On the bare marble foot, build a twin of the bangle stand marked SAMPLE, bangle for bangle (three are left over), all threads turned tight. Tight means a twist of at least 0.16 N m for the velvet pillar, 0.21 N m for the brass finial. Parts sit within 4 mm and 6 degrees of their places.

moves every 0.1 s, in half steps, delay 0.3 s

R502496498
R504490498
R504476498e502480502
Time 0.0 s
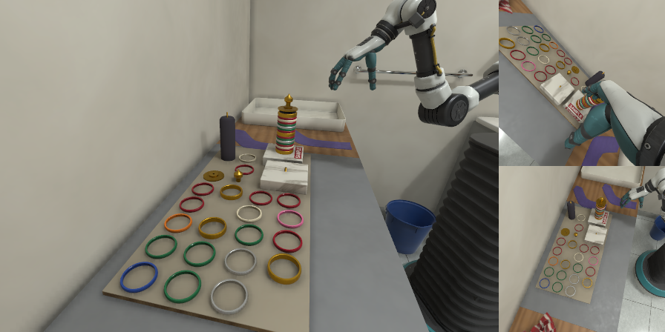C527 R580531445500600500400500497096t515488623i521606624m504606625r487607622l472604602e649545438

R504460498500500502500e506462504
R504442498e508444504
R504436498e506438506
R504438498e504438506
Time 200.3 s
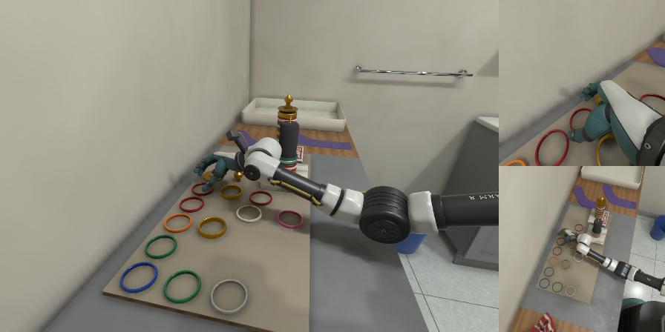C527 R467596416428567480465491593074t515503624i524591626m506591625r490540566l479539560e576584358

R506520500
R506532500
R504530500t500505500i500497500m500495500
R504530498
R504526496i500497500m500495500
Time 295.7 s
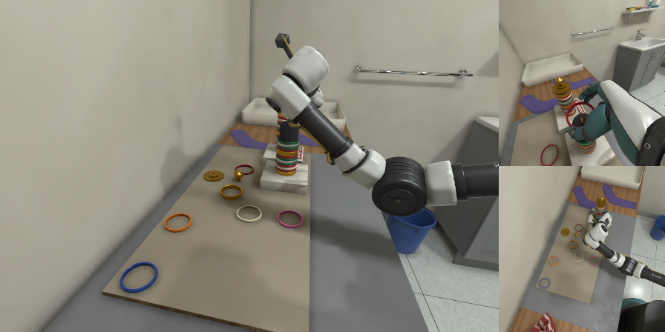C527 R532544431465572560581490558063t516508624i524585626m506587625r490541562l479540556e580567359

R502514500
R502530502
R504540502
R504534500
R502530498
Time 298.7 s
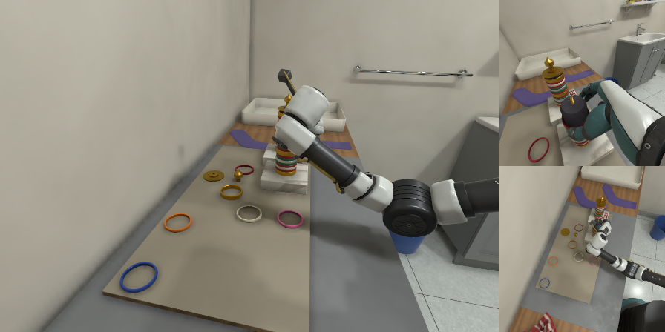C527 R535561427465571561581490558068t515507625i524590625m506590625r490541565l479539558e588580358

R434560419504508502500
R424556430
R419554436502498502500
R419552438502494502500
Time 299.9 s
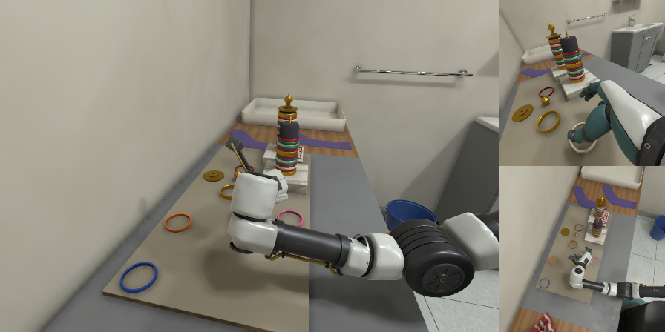C527 R504590386464567565582490556074t515502624i524591626m506591625r490540566l479539559e576579324

R502496498500498500500
hold
hold
hold
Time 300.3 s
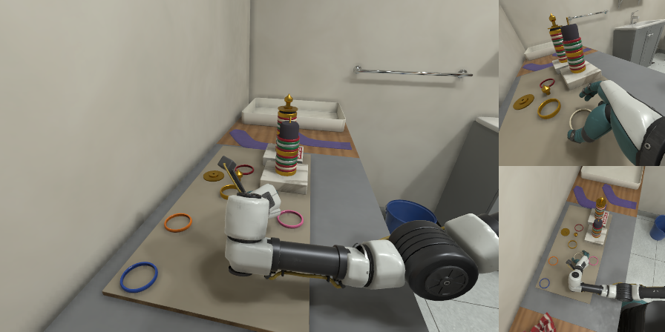C527 R502595385463567565581490557074t515502624i524591626m506591625r490540566l479539559e576579323

R502510500
R502524500
R502534500
R502532498t500506500i500496500m500495500
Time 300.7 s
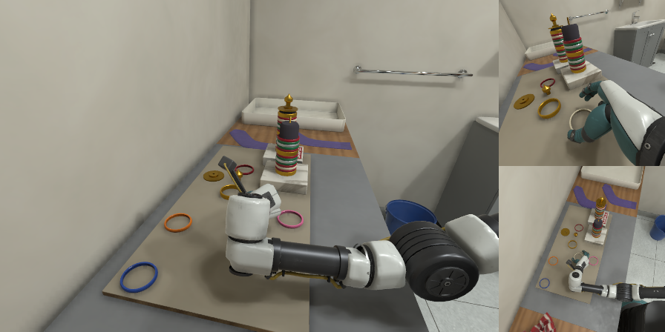C527 R502595385463567564581490558074t515502624i524591626m506591625r490540566l479539559e576579323

R502530498
R504526498t500506500i500496500m500495500
R504518498t499505500i500495500m500496500
R502516500i500499500m500498500
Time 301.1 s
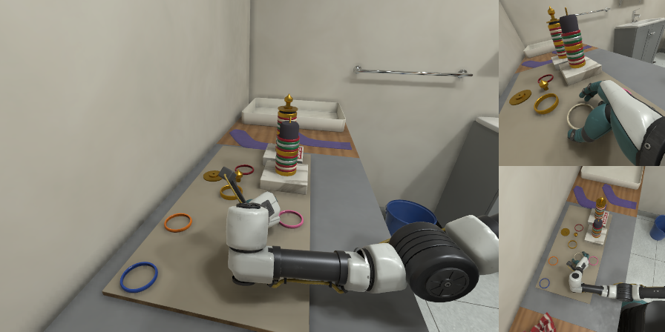C527 R502602385463567564581490558067t516506624i524588625m506588625r490540566l479539559e576580323

Rt496508500i500498500m499497499r500500497l500500498
Rl501500497
Rt496508500i500498500m498495500
Rm498493500r500500497l501501498
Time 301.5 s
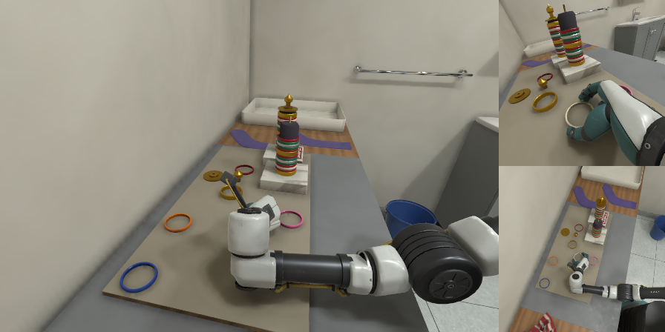C527 R502603384462566565581490558064t519507624i524585626m508587625r490540566l479539559e577580323

Rm498494500l500500498
R504508504t496506500r500500497l500500498
R502502504r499501498l500501498
R502498504t495505500i500501500m498495500l500501499
R502494502r500501500
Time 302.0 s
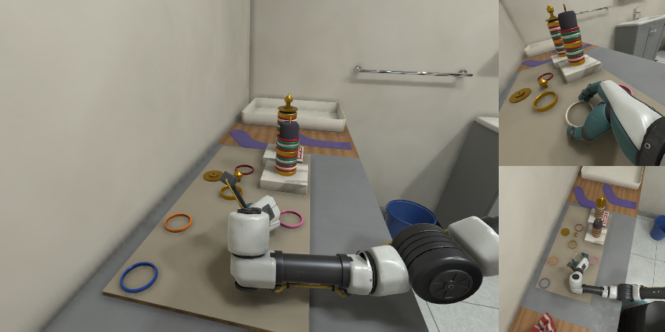C527 R502603384461566564581490558063t519508624i524583626m508588625r490540561l479540555e577580323

R504490500r500500501l500500501
R504486500t497505500r500500502
R504476498t498505500l501499502
R502466498t500504500
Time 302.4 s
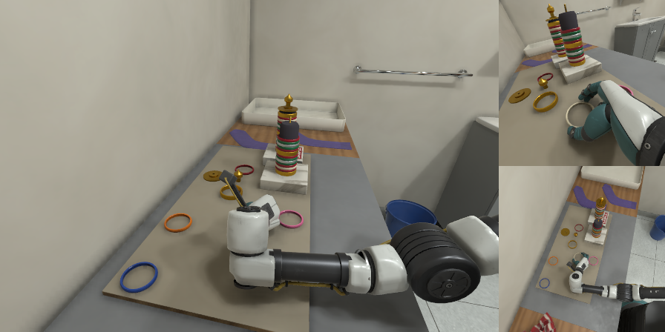C527 R502603385462567564581490558063t518508624i524584626m506587625r490541560l478541554e576580323

R504448500r500500501
R506432504m500497500
R515414515
R523400529500498500500
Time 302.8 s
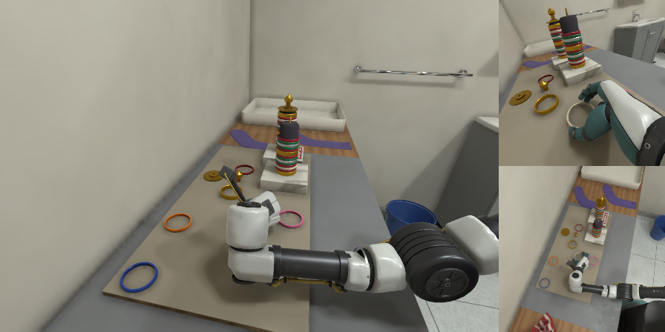C527 R502599385463567564581490558062t516508624i524584626m506587625r490541562l479540556e576580323

R530392545
R534392550500498500500
R535392556500498500500
R533392554
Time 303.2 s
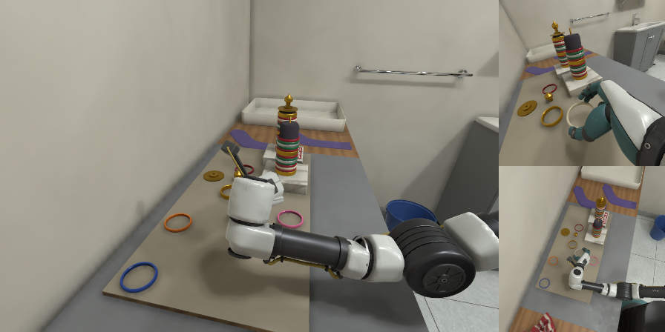C527 R504586388462567564581490558062t516508624i524584626m506587626r490541562l479540556e576579325

R531392557
R533392556
R537396560
R543400562
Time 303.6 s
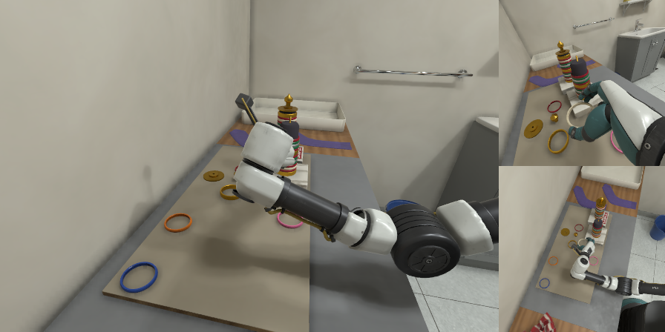C527 R510566398461567563580490560062t516508624i524584626m506587626r490541562l479540556e575576332

R549410568502502502500
R558418575
R562444579
R566478581500504500500
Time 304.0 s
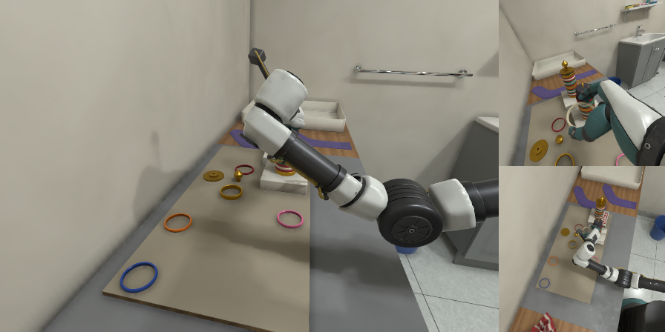C527 R516548410461567563580490560062t516508624i524584626m506587626r490541562l479540556e572568342

R557514567
R540542544
R519544519
R508528504
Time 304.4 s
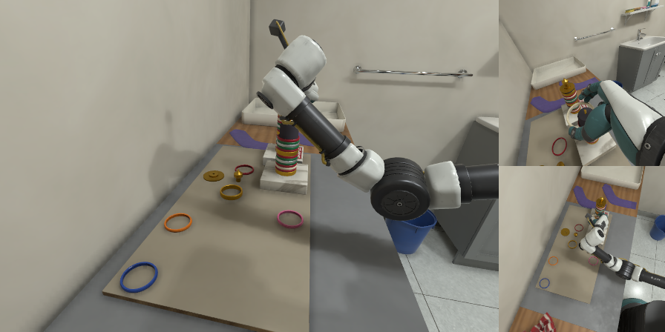C527 R528537427462567564581490558062t516508624i524584626m506587626r490541562l479540556e577565357

hold
hold
hold
hold
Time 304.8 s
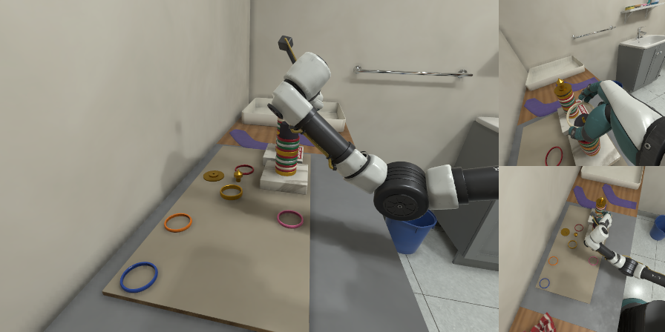C527 R532544431462567564581490558062t516508624i524584626m506587626r490541562l479540556e581569359

R502514498
R504530498
R504538498
R504532498
R502528498
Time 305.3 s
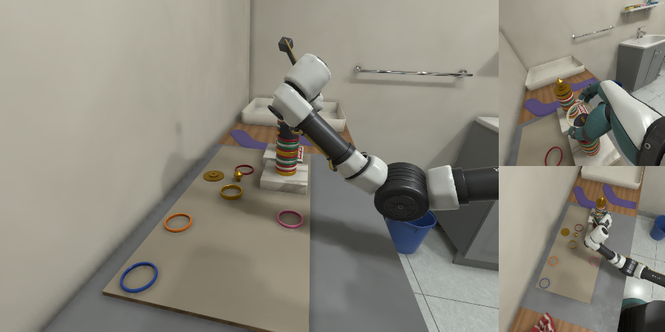C527 R532545431462567564581490558062t516508624i524584626m506587626r490541562l479540556e582570359

R502530498
R502532498
R502536496
R502532496
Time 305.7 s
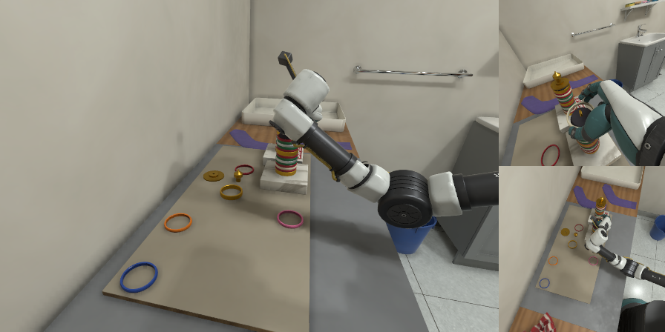C527 R532553431462567564581490558062t516508624i524584626m506587626r490541562l479540556e585575359

R502526496t501503500m500497500
R502516498t500501500m500499500
Rt500499500i500501500m500501500
Rt500497500i500504500m500503500
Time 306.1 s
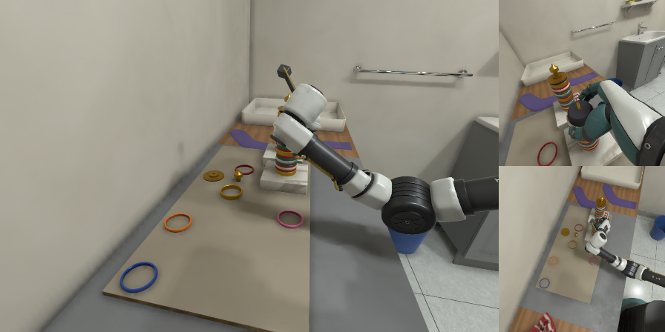C527 R532560431463567564581490558062t516508624i524584626m506587626r490541562l479540556e587578359

Rt500495500i500506500m500505500
Rt499493500i500507500m500505500r500500502l500500502
Rt499495500m500503500
Rr500500502
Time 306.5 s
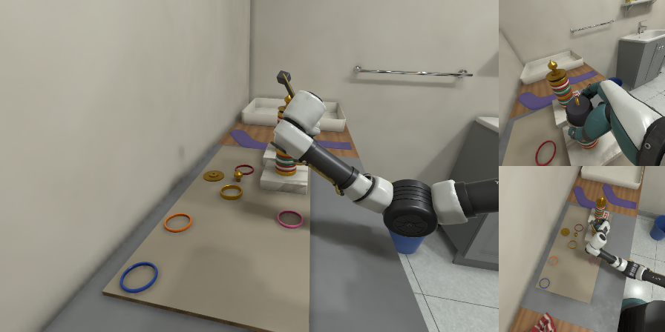C527 R532562431462567564581490558066t516507624i524586626m506589626r490541562l479540556e588580358

Rr500500502l500500502
hold
Rt500501500
hold
hold
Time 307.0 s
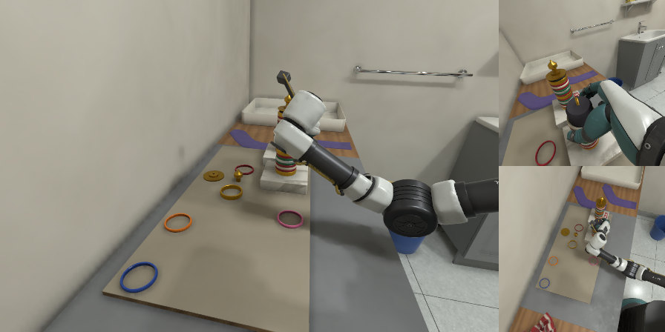C527 R532562431463567564581490558077t515501624i524592626m506593626r490541565l479539559e588579358

R510474490496494498500
R513450485492488494500
R498424504488478493500
R475418529483472489500
R450422542481468485500
R436434535479470483500
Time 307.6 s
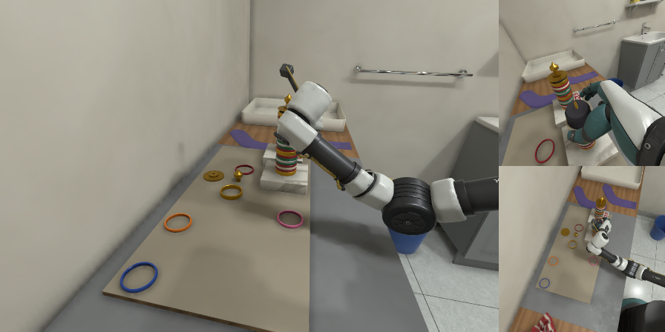C527 R533557430461570560578490562076t515501624i524592626m506593626r490541566l479539559e588579359

R425452524481474483500
R425466518483478485500
R448482509
R478492501496494496500
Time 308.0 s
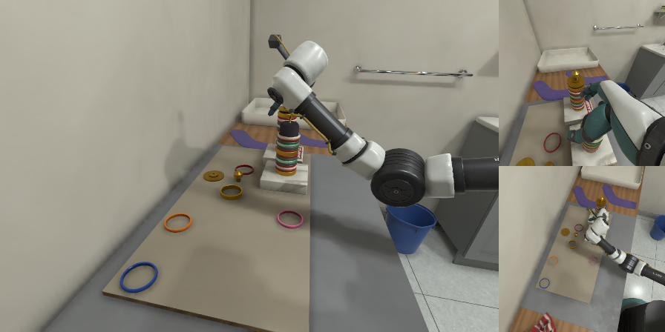C527 R524545436458580543564492576076t515501624i524592626m506593626r490541566l479539559e580563363

hold
hold
hold
B500498501
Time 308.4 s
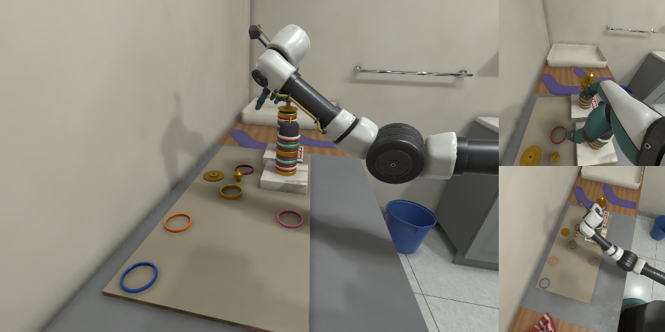C527 R515542438461585535557493582076t515501624i524592626m506593626r490541566l479539559e574548361

B499491505
B497482510
B495472515
B494463518
B493456522
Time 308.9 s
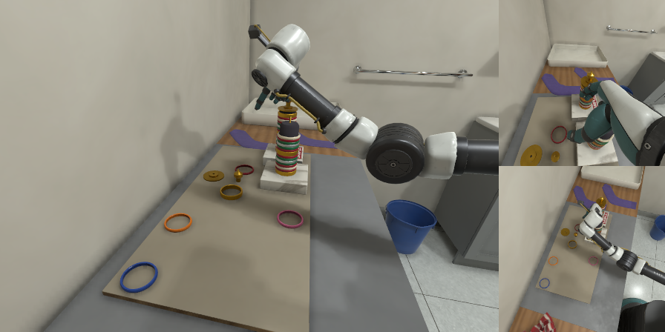C527 R514542438460585535556493582076t515501624i524592626m506593626r490541566l479539559e573548363

B493452525
B493450526
B493449526
R502494494 B493451525
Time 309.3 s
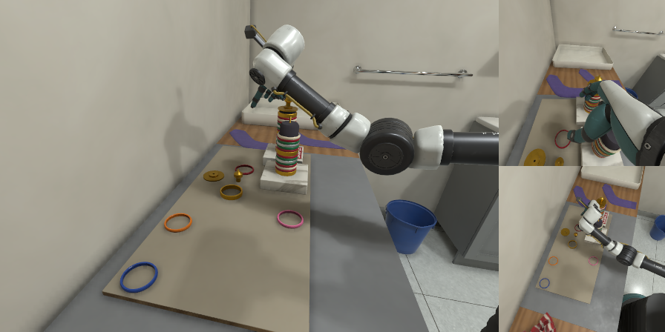C527 R511542445458585532553493585076t515501624i524592626m506593626r490541566l479539559e573548372

B493455523
B494461520
B495470516
B497479511
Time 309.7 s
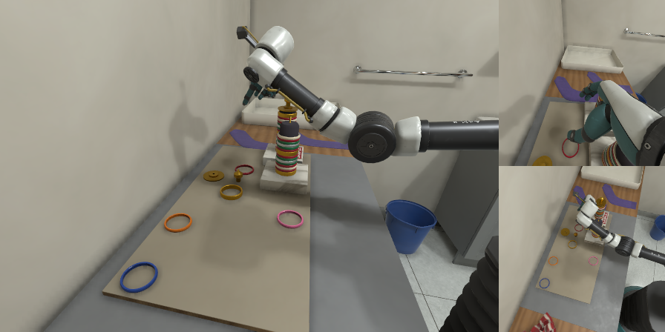C527 R504543454456585529546494588076t515501624i524592626m506593626r490541566l479539559e572548385

B498489506
hold
hold
hold
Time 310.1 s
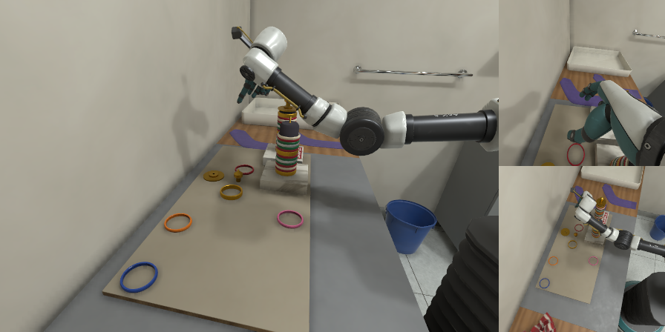C527 R499542460455585527542494591076t515501624i524592626m506593626r490541566l479539559e570548395

hold
R504502502t500501500m500499500
R506522496496492494500i500499500
R508546490491484486500
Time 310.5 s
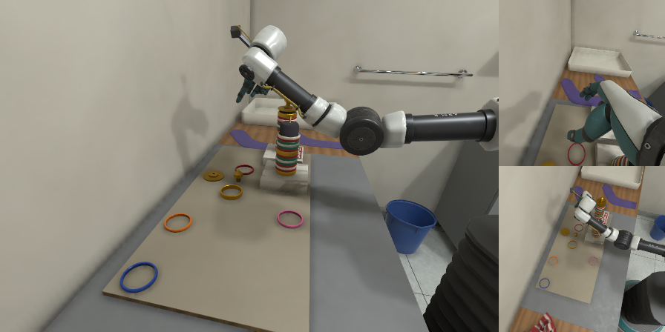C527 R499542459455585527542493591076t515501624i524592626m506593626r490541566l479539559e570548395

R508572490489476479500
R506586490489474475500
R499602486489470471500
R495610478489470471500
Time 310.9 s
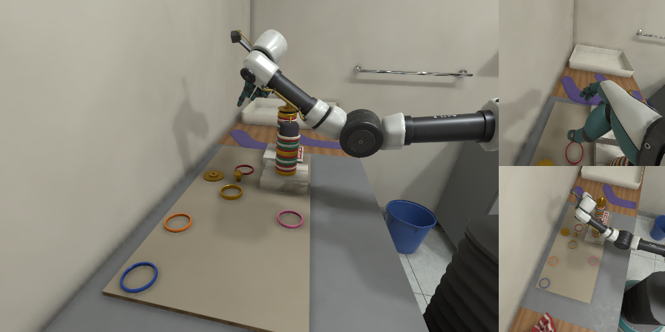C527 R499547459457587523537494593075t515502624i524592626m506592626r490541566l479539559e571551396

R491614472491470470500
R488614467491470470500
R490604466495470470500
R492594468495470470500
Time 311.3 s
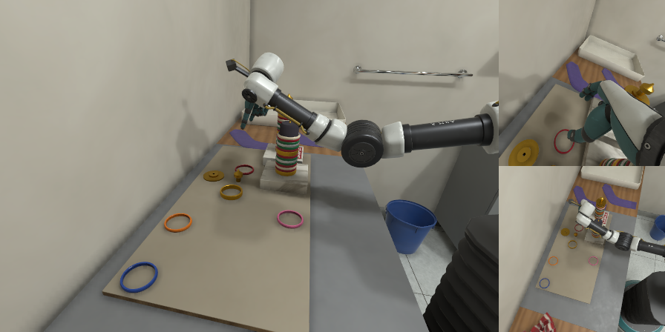C527 R500565457470595510519496598075t515502624i524591626m506592626r490541566l479539559e574559397

R497580478497474472500
R499566486499478476500
R504540492499486486500
R504516494500492494500
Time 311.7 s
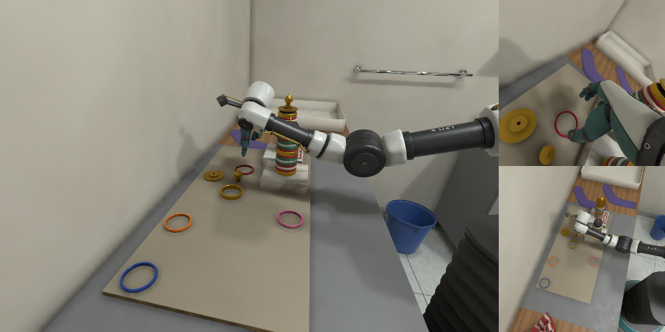C527 R498586451489599501499499600075t515502624i524591626m506592626r490541566l479539559e575564394

hold
hold
hold
hold
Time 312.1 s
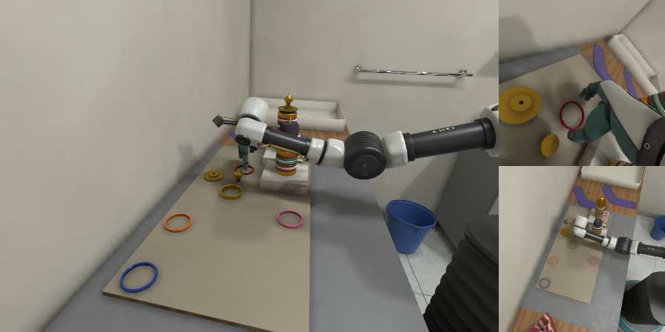C527 R498596449500600499489500599075t515502624i524591626m506592626r490541566l479539559e574564392

R504506500
R504518502
R504530500
R504528500t500506500i500496500m500495500
R502524498
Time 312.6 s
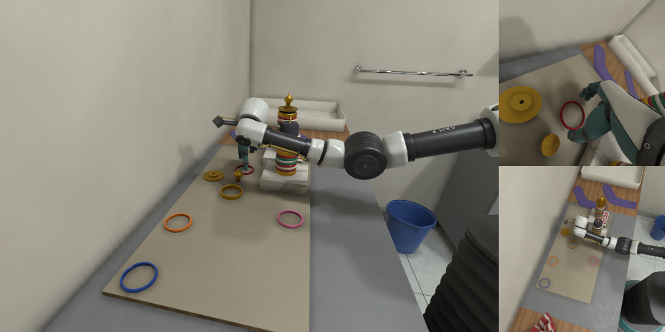C527 R498598449500600500488500599075t515502624i524591626m506592626r490541566l479539559e575564392

R504518498t500506500i500496500m500495500
Rt499504500i500496500m500495500
Rt500501500i500501500m500499500
Rt500506500i500499500m500497500l500500499
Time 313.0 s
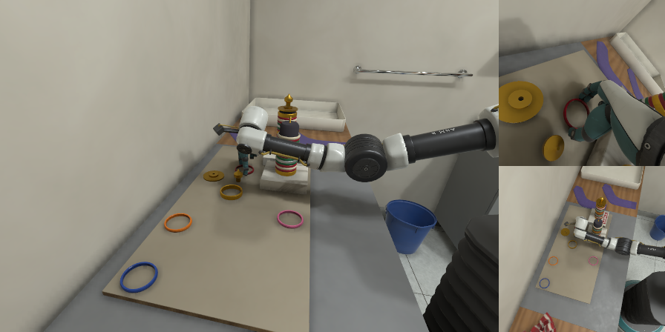C527 R498603449500600500488500599066t516507624i524588626m506587625r490541566l479539559e575566392

Rt500508500i500497500m500496500r500500497l500500497
Rl501500497
Rt500508500i500496500m500495500r500500497
Rr500500497l501501498
Rt500507500l500500498
